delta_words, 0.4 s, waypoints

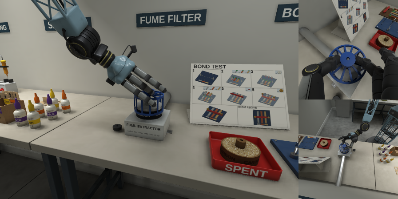R -8 156 606, 73 63 26, 35 -2 -94, 38, tips 0 -33 175, 30 94 177, 0 28 177, -30 94 177. Camera 334, 0 31 95, 100 0 0

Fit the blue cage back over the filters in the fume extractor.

R down 9 tipaway 0 close 15t500518495i500500500m500474491r500500500
